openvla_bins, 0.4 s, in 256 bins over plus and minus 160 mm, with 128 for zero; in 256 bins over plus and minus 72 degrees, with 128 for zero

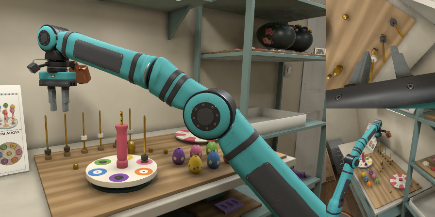R -350 -2 810, -1 99 15, -97 -5 25, 36. Base. Camera 318, 1 -99 -16

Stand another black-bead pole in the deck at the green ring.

130 131 137 128 128 128 83 128 128 128
